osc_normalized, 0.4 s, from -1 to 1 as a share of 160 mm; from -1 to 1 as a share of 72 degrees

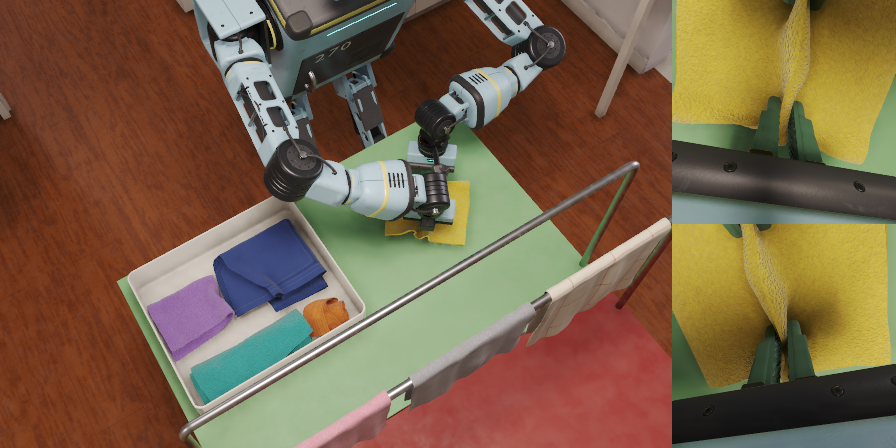R 464 -18 800, -17 12 -98, 63 78 -1, 9. L 383 40 800, 18 -14 -97, -63 -78 -1, 10. Base. Camera 1148 -583 2372, -44 21 -87, 50 86 -4

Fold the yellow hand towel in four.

[-0.001, -0.005, 0.115, 0.000, 0.000, 0.000, 0.93, -0.003, 0.001, 0.108, 0.000, 0.000, 0.000, 0.91, 0.000, 0.000, 0.000]
